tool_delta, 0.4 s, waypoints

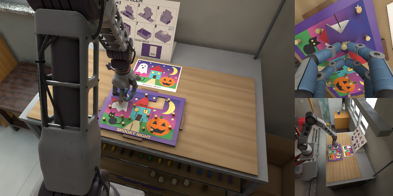R -96 713 586, 0 100 0, 63 0 78, 7, tips 18 -11 147, 18 12 146, -18 8 144, -18 -4 144. Base. Camera 1677, -1 78 63, 100 1 0

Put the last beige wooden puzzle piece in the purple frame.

R398556505500500552493t500509496i500487494m500494497r500507497 B500500500
